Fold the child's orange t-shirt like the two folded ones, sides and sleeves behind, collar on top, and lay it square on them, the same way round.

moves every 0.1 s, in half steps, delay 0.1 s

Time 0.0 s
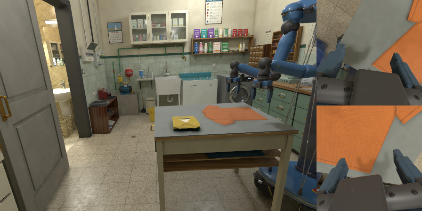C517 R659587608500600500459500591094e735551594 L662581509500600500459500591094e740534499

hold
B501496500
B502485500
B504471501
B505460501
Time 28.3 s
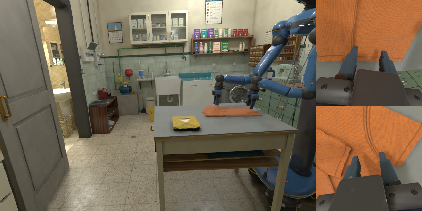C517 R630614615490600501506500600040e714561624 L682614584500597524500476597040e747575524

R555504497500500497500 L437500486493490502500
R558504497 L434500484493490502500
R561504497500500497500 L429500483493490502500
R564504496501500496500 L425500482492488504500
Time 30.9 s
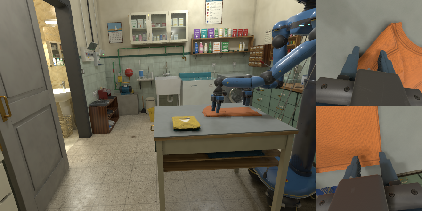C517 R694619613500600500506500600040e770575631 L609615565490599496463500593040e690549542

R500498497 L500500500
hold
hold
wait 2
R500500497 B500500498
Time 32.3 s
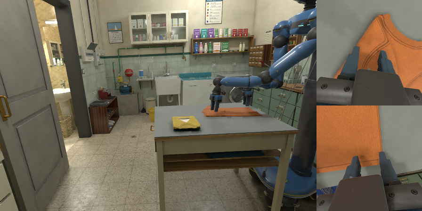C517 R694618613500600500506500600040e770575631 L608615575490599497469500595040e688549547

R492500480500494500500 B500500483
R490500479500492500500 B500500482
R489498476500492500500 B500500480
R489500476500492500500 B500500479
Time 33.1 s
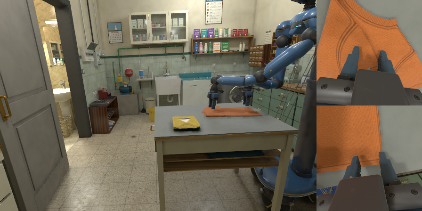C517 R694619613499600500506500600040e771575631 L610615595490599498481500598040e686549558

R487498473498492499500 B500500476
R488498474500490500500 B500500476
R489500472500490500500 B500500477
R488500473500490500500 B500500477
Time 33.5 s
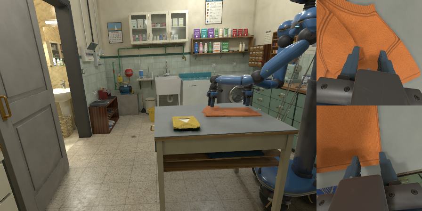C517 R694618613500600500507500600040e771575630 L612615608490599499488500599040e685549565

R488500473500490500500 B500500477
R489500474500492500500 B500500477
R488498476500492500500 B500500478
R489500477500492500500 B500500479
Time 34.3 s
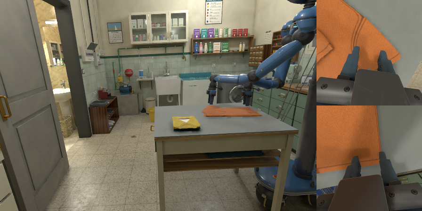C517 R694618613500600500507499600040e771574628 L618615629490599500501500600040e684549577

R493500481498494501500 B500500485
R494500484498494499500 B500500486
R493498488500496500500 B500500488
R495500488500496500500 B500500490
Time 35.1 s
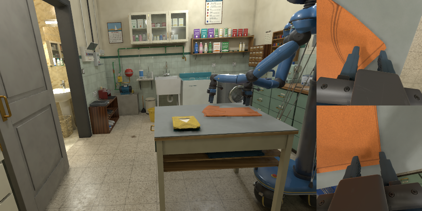C517 R694618613500600500507500600040e772574627 L621615639490599501507500600040e685549583

R500500498
hold
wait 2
E511500
E537500
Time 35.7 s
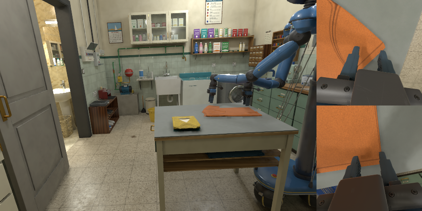C517 R694618613500600500507500600040e772574627 L621615639490599501507500600040e685549583

E571500
E602499
E623499
E630499
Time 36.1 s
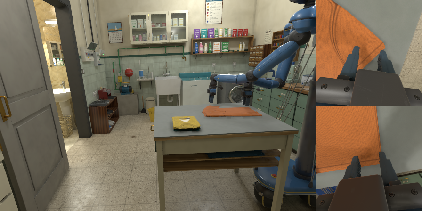C517 R694618613500600500508500600040e772574627 L621615639490599501507500600040e685549583

E620500
E595500
E560500
hold
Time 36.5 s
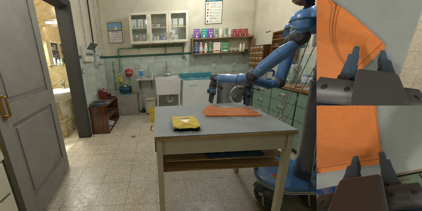C517 R694618613500600500508500600040e772574627 L621615639490599501507500600040e685549583

hold
hold
hold
hold
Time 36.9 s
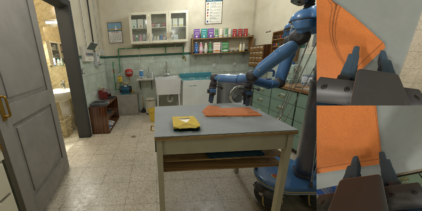C517 R694618613500600500508500600040e772574627 L621615639490599501507500600040e685549583

hold
R502504499 L502506499
R502510499 L502514499
R504514498 L504520500
R503514496 L504522500
R503514496500498500500 L504524500500498500500
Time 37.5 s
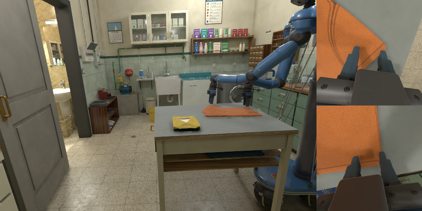C517 R694621613500600500508500600040e772574627 L622619639490599501507500600040e685549583

R504514498 L504524500
R504514498 L503520501
R504512498 L502516499
R504510498 L502512499
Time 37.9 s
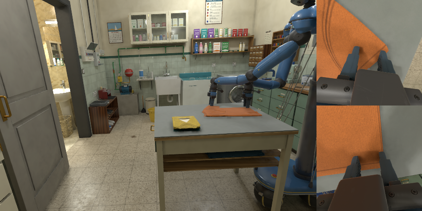C517 R695624612500600500507500600040e773574627 L623624639490599501507500600040e685548584

R502508499 L500508500
R500506500 L500506500
R500506500 L500506500
hold
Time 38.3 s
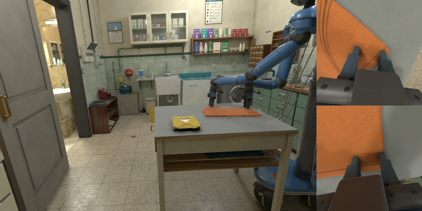C517 R695626612500600500507500600040e774574627 L623625639490599501507500600040e684548584

hold
hold
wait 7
R501502497500500500490 L500504496500500500490
R499502494500500500490 L499504494500500500490
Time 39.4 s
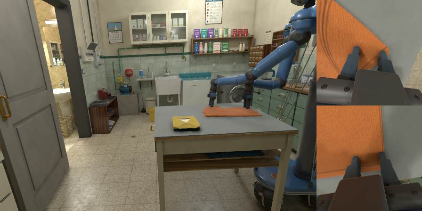C517 R695626612500600500507500600040e774574627 L623625639490599501507500600040e684548584

R498502492500500500490 L500504491500500500490
R498502492 L500504491
R500502496502500499490 L501504493498500501490
L500504496
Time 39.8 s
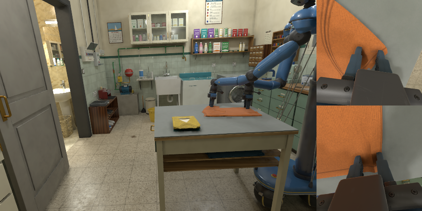C517 R695626611500600500507500600024e773574627 L623625638489599501507500600030e685549583

R500502500500500500500
R501502502500500500503
hold
hold
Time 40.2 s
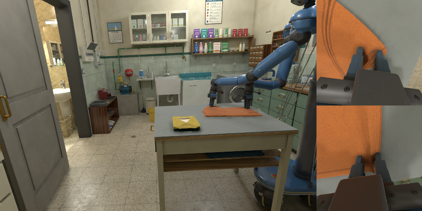C517 R695626611500600500506500600027e773574627 L623625638489599501507500600026e685549583

hold
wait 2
R500502500500500500490 L501504497499500498488
R500502496500500500490 L500504496
R499502494500500500490 L501504493500500500500
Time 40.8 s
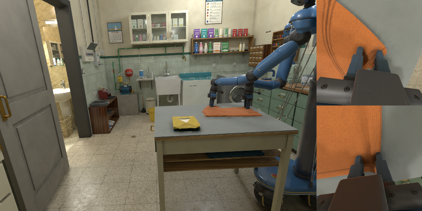C517 R695626611500600500506500600027e773574627 L623625637490599501507500600026e685549583

R499502494 L500504491
R501502493 L500504491500500500494
R500502496500500500495 L501504493500500500493
L500504496
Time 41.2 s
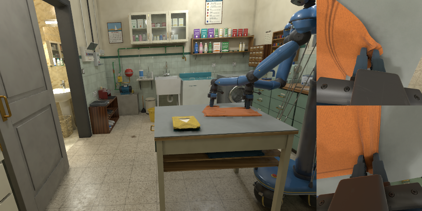C517 R695626609499600500507500600017e773574627 L623625636489599501507500600006e685551582

L499504498500500500509
hold
hold
hold
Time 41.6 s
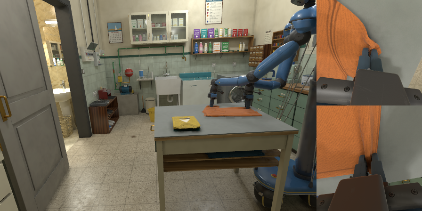C517 R695626609499600500506500600013e773574627 L623625636489599501507499600014e685551581

hold
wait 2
R501502497500500500494 L500504496497500499493
R499502494500500500494 L501504493497500499493
R498502492499500498494 L500504491500500500493
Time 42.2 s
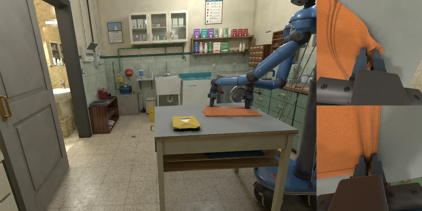C517 R695626609499600500506500600006e773574627 L623625636490599501507500600014e685550582

R501502493 L499504489
R500502496500500500500
hold
hold
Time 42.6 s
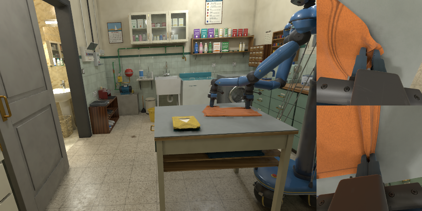C517 R695626608500600500507500600005e773574626 L622625635489599501507500600012e686551581

hold
hold
L501504497500500500495
hold
hold
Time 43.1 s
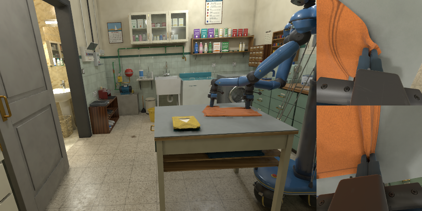C517 R695626608500600500506500600005e773574626 L622625635489599501506500600005e686552580

R501496497 L500486496504500498500
R500490496502500499500 L501470493508500498500
R498486496 L500464491509500500500
R499486498 L499464489509500500500
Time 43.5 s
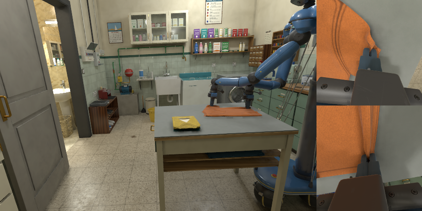C517 R695624607500600501506499600004e772574626 L622621634490599505506496600002e688555577

R501486497 L500466487511500499500
R501488497503500501500 L499468485511500499500
R500488496 L500468482511500499500
R499488494 L498470479511500499500
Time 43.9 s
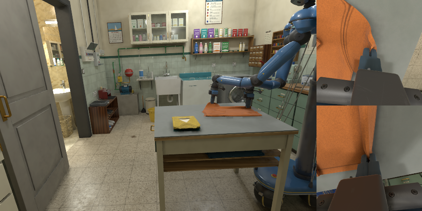C517 R695622607500600502506498600004e772574626 L622614631490599513507488599002e690559572

R499488494502500499500 L498470474511500499500
R500490496 L499472471509500500500
R502490495502500499500 L496476471509500500500
R501492493 L497478468510500497500
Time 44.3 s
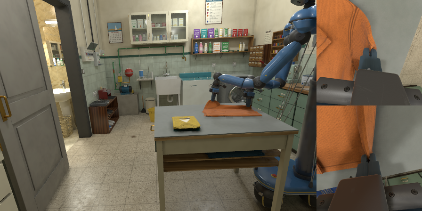C517 R695619606500600503506497600004e771574625 L622608625490597520507481598002e692562566

R498492492 L498478465511500499500
R500492491502500499500 L497482463511500499500
R500492491 L497484463511500499500
R500494491503500501500 L498486461509500500500
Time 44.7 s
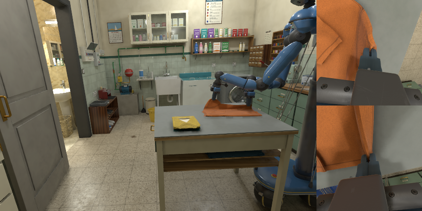C517 R695618604501600504506496600004e770573624 L621603617491596528506473596002e694565560

R500496491 L498490461509500500500
R501496493 L498494461511500499500
R499496494 L496496462511500499500
R498498492502500499500 L498498461511500499500
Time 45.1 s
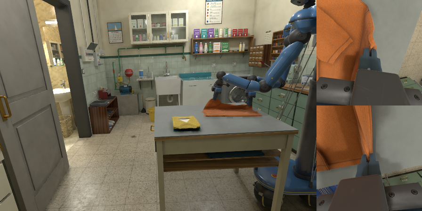C517 R695617602500600505506495600004e769573624 L621601608492593535506465594002e696567554

R500500491 L496500462509500500500
R500500491 L496504462509500500500
R501502493503500501500 L498508461511500499500
R501502493 L497510463511500499500
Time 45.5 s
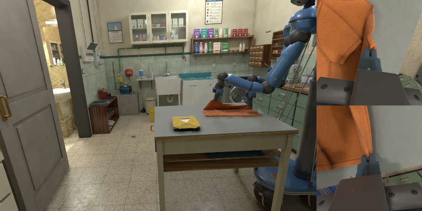C517 R694617600500600506507494600004e768573623 L620602600492590542506458591002e698569549

R501504493 L498514465511500499500
R500504491 L499516467509500500500
R501506493502500499500 L498518470509500500500
R499506494 L497520472511500499500
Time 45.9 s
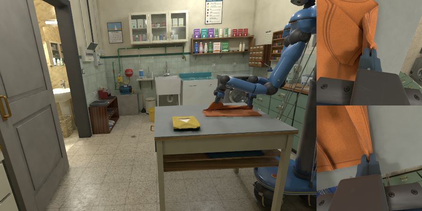C517 R694618599500600507506493600004e768573622 L619605592492587549506452587002e700570545

R500506496 L498522474511500499500
R500506496503500501500 L499524476511500499500
R500508496 L499526480511500499500
R500510496 L500528482509498500500
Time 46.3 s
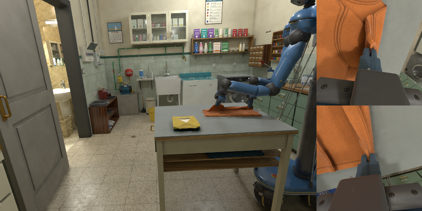C517 R694619598500600509506491599004e768573622 L619610587493583556506444583002e702570542

R501510497 L499530485509498500500
R501510497502500499500 L499532489511500499500
R499510498 L499532494511500499500
R499510498 L500530496509500500500
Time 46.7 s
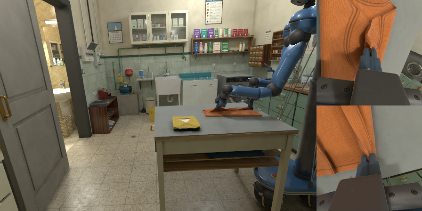C517 R694622597501600510506490599004e767573621 L619618584494578563505437578002e702571541

L501518497
R501502502
R501500502
hold
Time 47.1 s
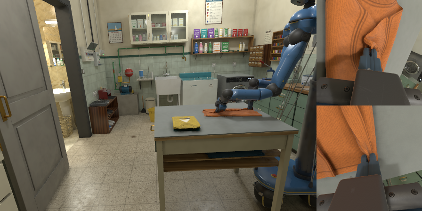C517 R694623597501600510506490599004e767573622 L619620583493576564505436577002e702571540

R500500500500500500540 L500500500500500500538
L499498498
R500498500 L499494498
L501492497
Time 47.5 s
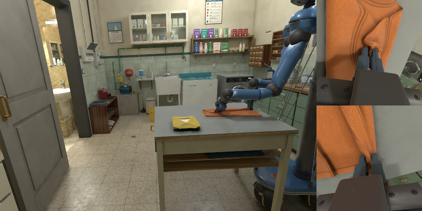C517 R694623597501600510506490599034e767573622 L619620583493576564505436577029e702571540

L501492497
hold
hold
hold
